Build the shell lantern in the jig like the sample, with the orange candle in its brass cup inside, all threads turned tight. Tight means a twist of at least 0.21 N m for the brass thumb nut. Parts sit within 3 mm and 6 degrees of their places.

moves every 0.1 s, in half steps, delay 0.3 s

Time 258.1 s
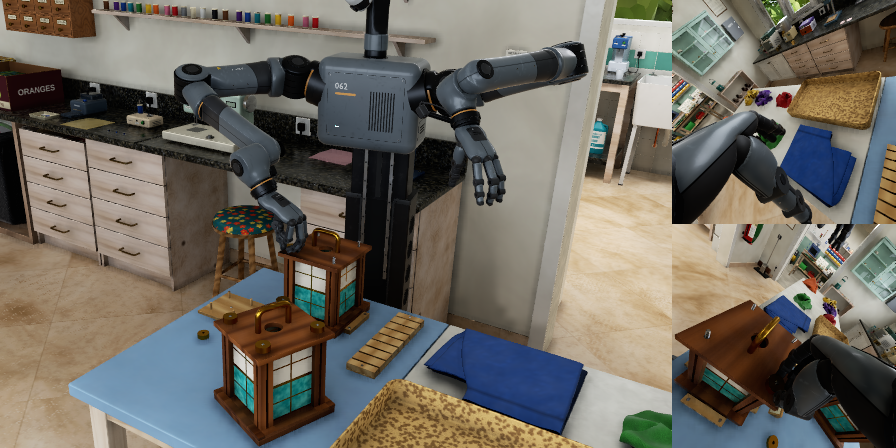C522 R478655605500600500587500451010t515533622i525565625m506553620r486543556e407575682 L574608580498600501457498590096t517513622i529394623m506393625r482393621e641548650

R506502508500536500500
R509502509500536500500
R509502509502536499500t510517494m500501501
R509502509502536499500
R510502508500536500500
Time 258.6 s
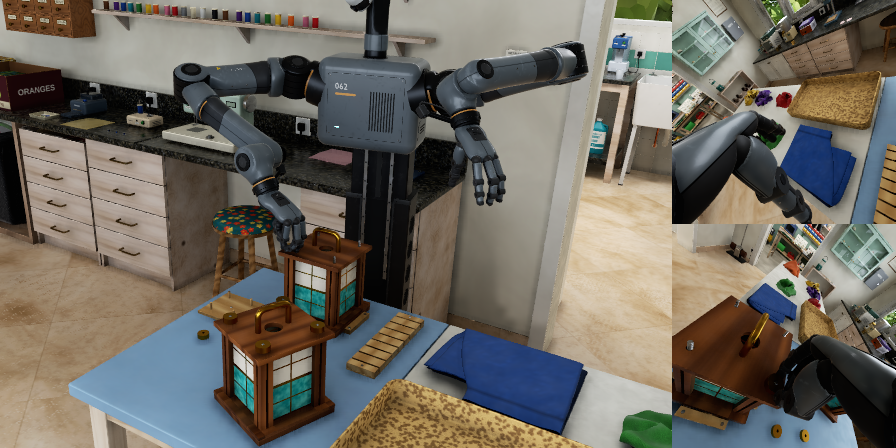C522 R477655605500600501574501433008t515534622i525564625m506552619r486543556e405575685 L574608580498600501457498590096t517513622i529394623m506393625r482393621e641548650

R511504510500536500500t503516495i499489496m500498500
R513504509502536499500i499489497 L505500502
R513504509502536499500t504514496e504528500
R512502508500534500500t505511497m500499501e506522495
R513502505500534500500t506508498i499491497m500500501
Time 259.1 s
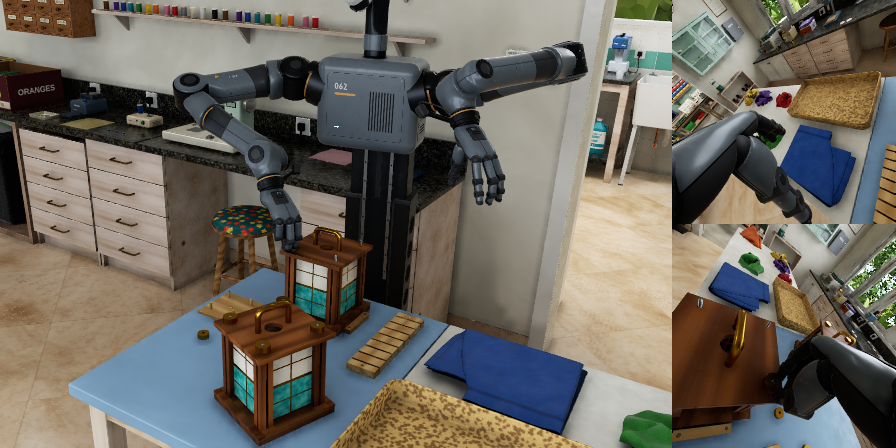C522 R477655605500600501547501412004t515537621i525561624m506552620r486543556e405583689 L574608581499600501457498590096t517513622i529394623m506393625r482393621e641548650

R513502505500536500500t506504500i499493498m500502502
R512502508502536499500t507502501i500495499m500503502
R514502507502534499500t507500501i500497499m500503502
R514502507500534500500t507498501m500503501r500500501
R515504509500536500500i500498500r500499503
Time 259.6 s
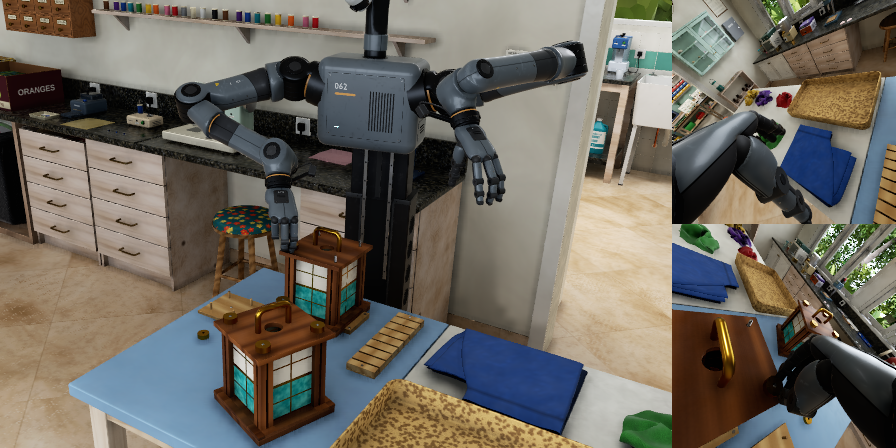C522 R477655605501600501514501401001t510538621i525559624m506552622r486543556e406589689 L574608581499600501457498590096t517513622i529394623m506393625r482393621e641548650

R517504508502534499500t507496502i500499500m500502501r500499504
R518502505502526499500r500499504
R518502505500516500500i500498500m500500501r500499503
R520504504500512500500t508496502r500499503
R518504505503512501500r500499503
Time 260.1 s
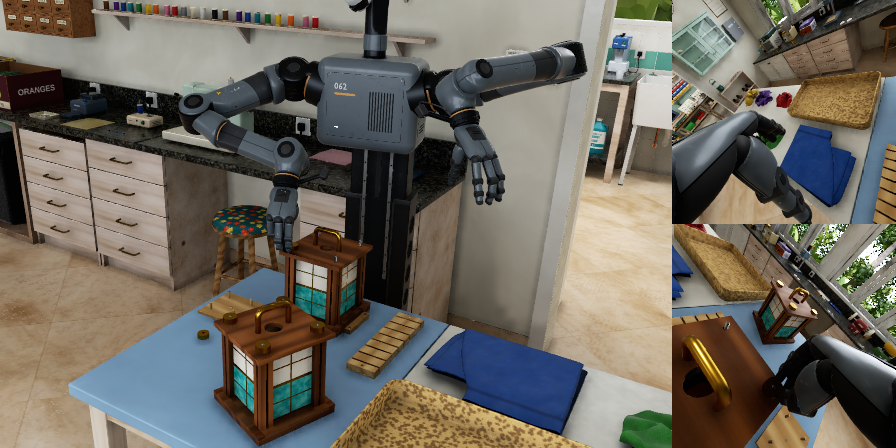C522 R476655606501600501481501402002t509538621i525559625m506556624r487542559e409596686 L574608581499600501457499590096t517513622i529394623m506393625r482393621e641548650

R515502504503510501500e509506485
R515502504502512499500e509506485
R515502504502522499500r500500501e516516482
R516502506500528500500e521522479
R517502503500518500500r500500501
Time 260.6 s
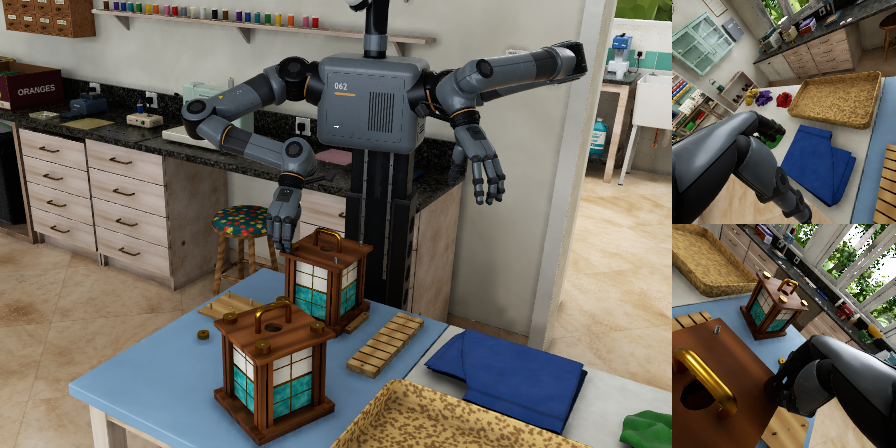C522 R477655606501600501468501405008t510534623i525561626m506556625r487540564e411598683 L574608581499600501457499590096t517513622i529394623m506393625r482393621e641548650

R515504504502506499500 L504502500
hold
hold
hold
R504498500500500500500
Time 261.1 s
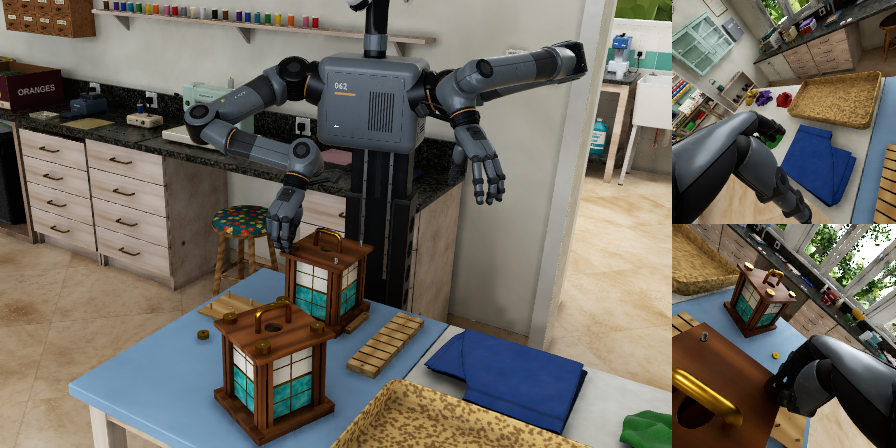C522 R477655606501600500452501412007t510535622i525561626m506556625r487540565e413601681 L574608581499600501457499590096t517513622i529394623m506393625r482393621e641548650

hold
hold
R509500500
R502500499500500500500
hold
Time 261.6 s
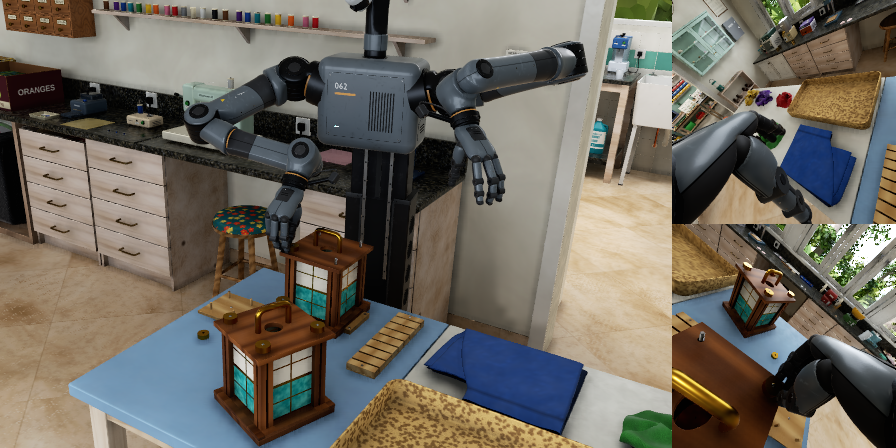C522 R476655606501600500452501412007t511535623i525560625m506556625r487540565e413600681 L574608581499600501457499590096t517513622i529394623m506393625r482393621e641548650

hold
hold
hold
Rt504498501i500501500m500503500r500500501
Rt504492501i501508500m500510501
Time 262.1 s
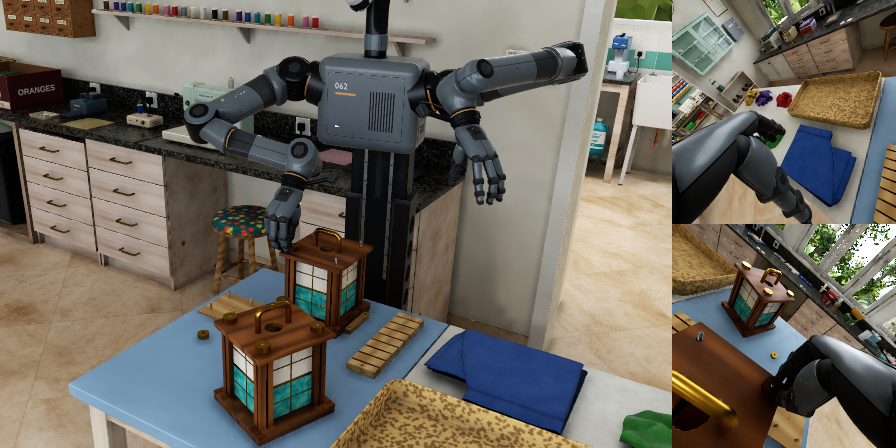C522 R476655606501600500452500412007t512534623i525558625m506556625r487540565e413600682 L575608581498600501457499590096t517513622i529394623m506393625r482393621e641548650

Rt504488501i501513500m500516500r500500502
Rt505487501i501513500m500514500
Rt506491500
Rt504494499m500504500
Rt501499500
